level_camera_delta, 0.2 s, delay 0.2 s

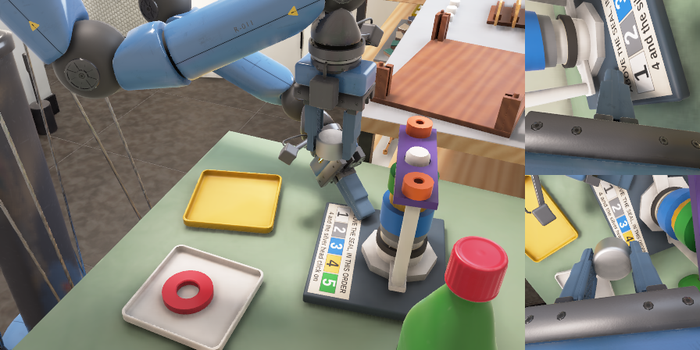R 94 384 613, 3 100 0, 88 -2 -48, 42. L 162 543 658, 43 54 -72, -28 84 47, 0. Base. Camera 1418, -1 58 81, 100 1 0

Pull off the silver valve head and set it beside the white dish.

R457581468500533503490 L500512499502500501500 B500500500
